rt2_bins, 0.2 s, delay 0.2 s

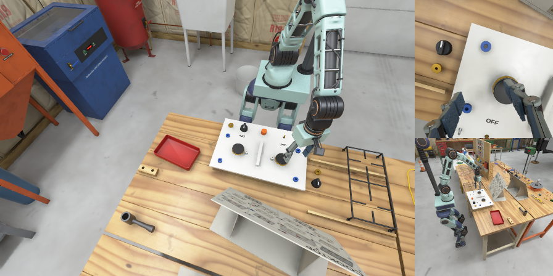R 457 134 986, 0 0 -100, 54 -84 0, 72. Base. Camera 934 -41 1717, -52 -22 -82, -31 95 -6

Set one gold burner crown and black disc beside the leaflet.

0 128 121 128 128 129 133 122 128 128 128
